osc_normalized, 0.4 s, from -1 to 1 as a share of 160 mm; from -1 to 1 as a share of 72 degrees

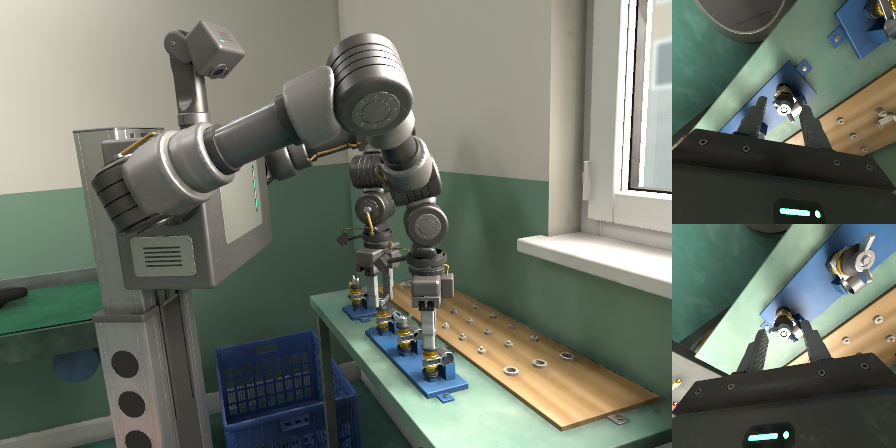R 499 -100 89, 0 0 -100, 10 100 0, 47. L 399 96 90, 0 0 -100, 50 87 0, 47. Base. Camera 481 -899 455, -17 97 -19, 98 16 -7

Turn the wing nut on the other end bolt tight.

[-0.005, -0.002, 0.002, 0.000, 0.001, 0.004, 0.82, -0.002, 0.000, -0.001, 0.000, 0.000, 0.004, 0.89, 0.000, 0.000, 0.000]
